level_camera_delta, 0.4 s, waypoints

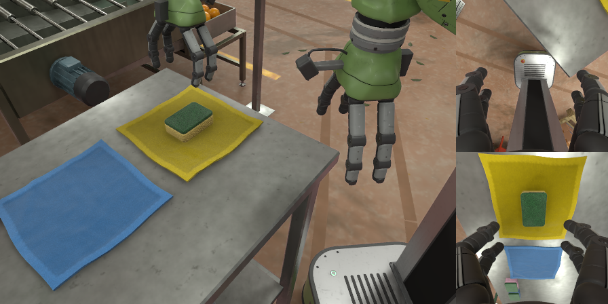R -100 354 611, -8 99 -9, 76 0 -65, 94, tips 18 -55 146, 18 55 146, -18 55 146, -18 -55 146. L 168 340 381, 0 100 0, -7 0 100, 126, tips 18 74 147, 18 -74 147, -18 -74 147, -18 74 147. Camera 1358, -2 69 72, 100 2 0

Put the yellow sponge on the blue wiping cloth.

R501585499500501500501t500499500i500500500m500500500r500500500 L500573500500500500500
